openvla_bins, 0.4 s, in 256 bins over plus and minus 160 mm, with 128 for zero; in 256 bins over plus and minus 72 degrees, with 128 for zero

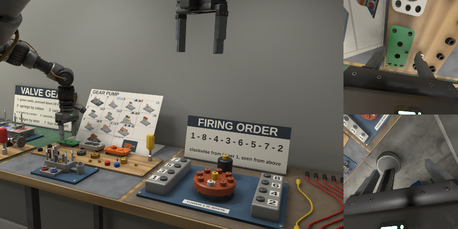R 58 -148 665, -3 98 22, 61 19 -77, 110. L -504 103 1471, -3 98 21, -41 18 -89, 70. Camera 484, 3 -98 -22

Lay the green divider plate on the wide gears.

128 128 128 128 128 128 255 128 129 130 128 127 128 162
